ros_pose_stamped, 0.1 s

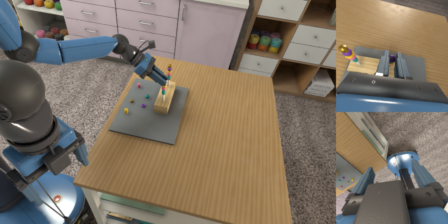R 533 106 344, 0 0 -100, 0 -100 0, 94. L 374 654 167, 73 34 -59, 42 -91 0, 18. Base. Camera 809 43 771, -37 58 -73, 80 60 7
right_pose: {position: {x: 0.5331, y: 0.1061, z: 0.3443}, orientation: {x: -1.000, y: 0.000, z: -0.001, w: 0.000}}
right_gripper: {position: 0.0940}
left_pose: {position: {x: 0.3742, y: 0.6539, z: 0.1671}, orientation: {x: -0.870, y: -0.193, z: -0.443, w: 0.097}}
left_gripper: {position: 0.0176}
base: {forward: 0.0000, left: 0.0000, turn_left: 0.000}

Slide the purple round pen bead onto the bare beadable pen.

right_pose: {position: {x: 0.5332, y: 0.1060, z: 0.3443}, orientation: {x: -1.000, y: 0.000, z: -0.001, w: 0.000}}
left_pose: {position: {x: 0.3736, y: 0.6535, z: 0.1637}, orientation: {x: -0.871, y: -0.193, z: -0.442, w: 0.097}}
left_gripper: {position: 0.0336}
base: {forward: 0.0002, left: 0.0000, turn_left: 0.000}
